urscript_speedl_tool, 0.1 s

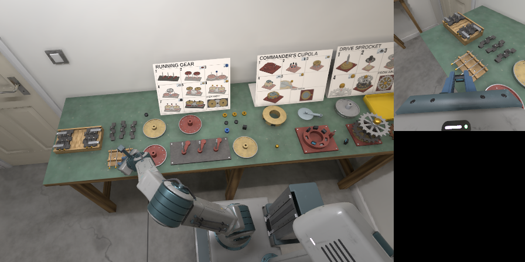R -378 998 467, -66 67 34, 46 -1 89, 21. Base. Camera 1127, -2 84 53, 100 3 0

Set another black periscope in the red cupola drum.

speedl(in_tool([0.000, 0.000, 0.000, 0.00, 0.00, 0.00]), a=5)
rq_move(255)
set_base([-0.233, 0.000, 0.00])
